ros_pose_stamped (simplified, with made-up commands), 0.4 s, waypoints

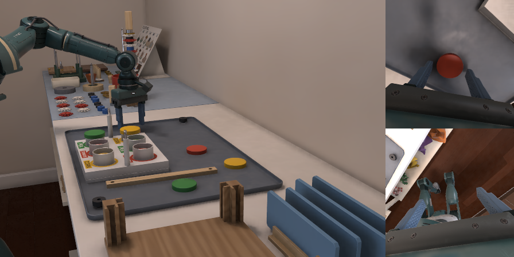R 269 -175 296, -1 0 -100, 0 -100 0, 110. L 262 612 35, 1 0 -100, -57 -82 0, 71. Base. Camera 860 -733 448, -26 92 -29, 96 27 -2
right_pose: {position: {x: 0.2688, y: -0.1746, z: 0.2961}, orientation: {x: -1.000, y: 0.000, z: 0.003, w: 0.001}}
right_gripper: {position: 0.1100}
left_pose: {position: {x: 0.2617, y: 0.6120, z: 0.0352}, orientation: {x: -0.954, y: 0.300, z: -0.002, w: 0.001}}
left_gripper: {position: 0.0709}
base: {forward: 0.0000, left: 0.0000, turn_left: 0.000}

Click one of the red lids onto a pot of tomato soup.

right_pose: {position: {x: 0.2688, y: -0.1746, z: 0.2960}, orientation: {x: -1.000, y: 0.000, z: 0.003, w: 0.001}}
left_pose: {position: {x: 0.2606, y: 0.6113, z: 0.0174}, orientation: {x: -0.954, y: 0.300, z: -0.002, w: 0.001}}
base: {forward: -0.0002, left: -0.0001, turn_left: 0.000}
